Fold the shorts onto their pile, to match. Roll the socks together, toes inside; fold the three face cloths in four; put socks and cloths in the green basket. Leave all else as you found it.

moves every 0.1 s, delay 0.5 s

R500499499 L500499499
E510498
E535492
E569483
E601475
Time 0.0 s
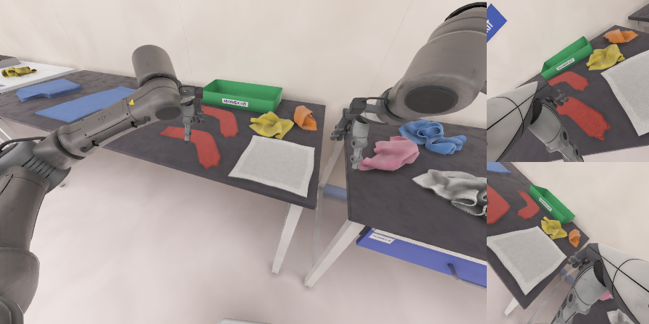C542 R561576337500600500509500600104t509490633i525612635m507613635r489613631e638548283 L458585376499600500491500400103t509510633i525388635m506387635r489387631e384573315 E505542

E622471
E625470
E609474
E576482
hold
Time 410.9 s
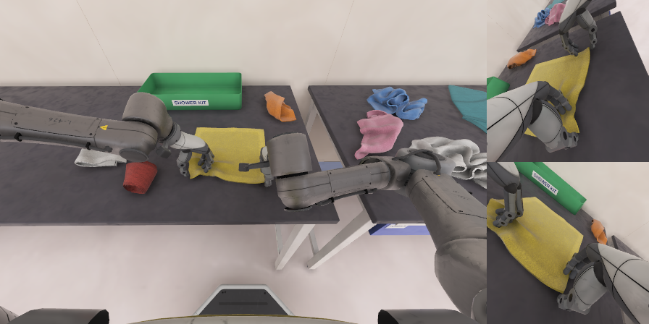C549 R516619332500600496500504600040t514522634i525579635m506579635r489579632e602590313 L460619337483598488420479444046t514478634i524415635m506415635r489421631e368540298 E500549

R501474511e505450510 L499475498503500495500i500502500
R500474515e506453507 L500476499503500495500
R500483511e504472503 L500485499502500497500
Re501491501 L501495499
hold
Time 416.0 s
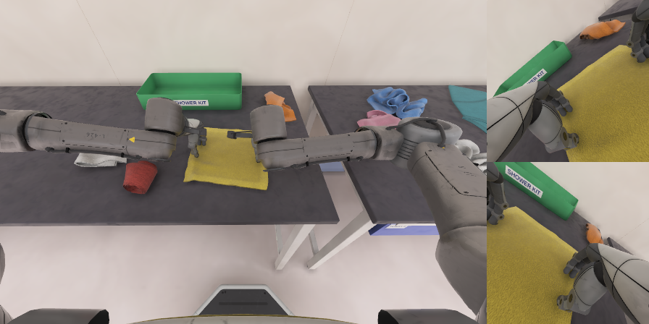C549 R511619358500600500511500599044t514521634i525581635m506581635r489581632e597574321 L459619363500600500489500401044t514479634i525420635m506419636r489419631e374553305 E500549

R501504499 L500503499
R501503499 L500502499
R501504499 L500502499
L500503499
L500503499
L500503499m500501500
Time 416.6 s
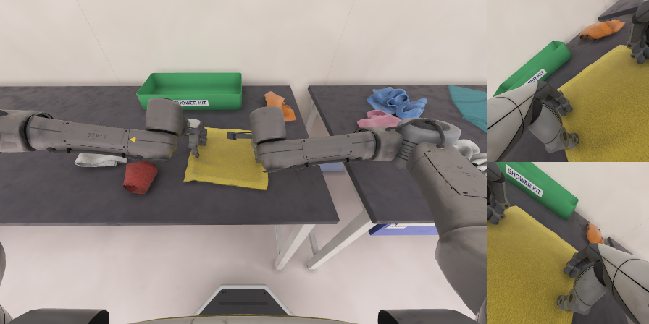C549 R511620358500600500511500599044t514521634i525581635m506581635r489581632e597575321 L459619363500600500489500401044t514479634i525420635m506419636r489419631e374553305 E500549

Rt500501501i500500501
Rm500500501 L500503499
hold
R501504499 Lt500500501
Ri501500500
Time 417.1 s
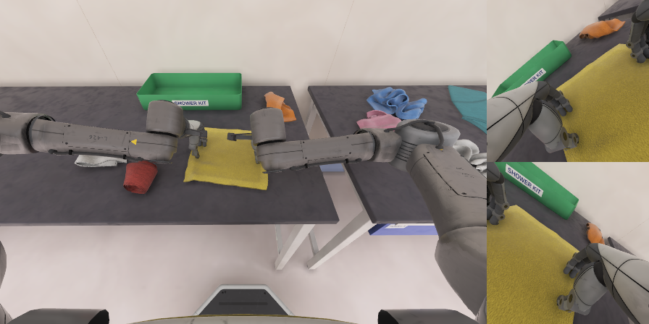C549 R511621358500600501511500599044t514520634i525581635m506581635r489581632e597576321 L459620364500600500489500401044t514479634i525420635m506419635r489419631e374554305 E500549

hold
Rt501505500i500495500m500496500r500496500 Lt501497500i500503500m500503500r500503500
Rt501506500i500494500m500495500r500495500 Lt501494500i500505500m500505500r500505500
R501503499t501507500i500493500m500495500r500494500
Rt501507500i500493500m500495500r500494500 Lt501494500i500505500m500504500r500505500
Rt501507500i500493500m500495500r500494500 L500502499t501494499i500505500m500504500r500505500
Rt501507499i500493499m500495500r500494500 Lt501494499i500505500m500504500
Rt501507499i500492499m500495500r500494500 Lt501495500i500505500m500504501r500505500
Rt501506499i500493499m500495500r500494500 Lt501496500i500505500m500504500r500505500
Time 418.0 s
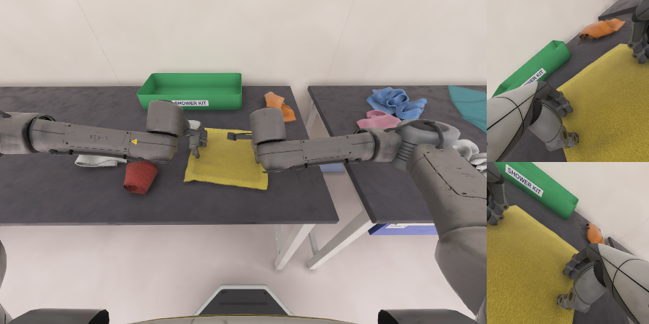C549 R511620358500600500512500599037t514523635i525576636m506577635r489577632e597575321 L459620364500600500489500401038t514477635i525423635m506422635r489422631e374554305 E500549

R500502499i500495500m500495500r500494500 L500503499i500505500m500504500
Rt501504500i500495500m500495500r500494500 Lt501495500i500505500m500505500r500505500
R500503499i500495500m500496500r500494500 Li500505500r500505500
Rt501504500i500495500m500496500r500494500 Lt501495500i500505500m500504500r500505500
Rt501505500i500495500m500496500r500494500 L500502498t501495500i500505500m500504500r500505500
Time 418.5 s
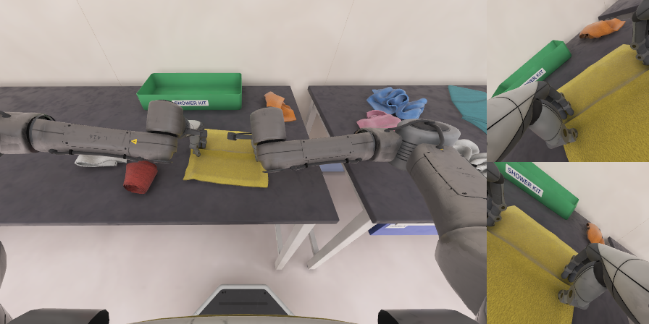C549 R511620358500600500511500599023t515530634i525568635m506570635r489569632e597575321 L459620364500600500489500401026t515471634i525429635m506428635r489428631e374554305 E500549

R501503499i500495500m500496500r500494500 Lt501495500i500506500m500504501r500505500
Rt501505500i500494499m500496500r500494500 L500503499t501495500i500506500m500504501r500505500
Rt501506500i500494499m500496500r500495499 Lt501494500i500506500m500505500r500505500
Rt501506500i499494499m500496500 Lt501494500i500506500m500505500r500505500
Rt500502499m500495500 Lt501493500i500507499m500506500r500505500
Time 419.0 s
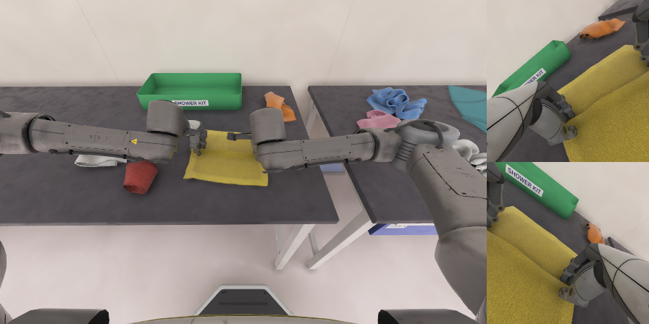C549 R511620358500600500511500599011t516534634i525560636m507563635r489560632e597575321 L459620364500600500489500401015t516466634i525436636m506434635r489436631e374554305 E500549

Ri499498499m500495500 L500503499t501497499r500505500
Rm500494500 Lt501495499i499504499m500502499
Rt502514497i499495498m500498499 L500503498t503477493i496511496m500507497
Rt504530489i496487494m499495496 L500502498t505461483i494518491m499511494
Rt506544479i494479489m499491493 Lt507451474i493526487m499514493
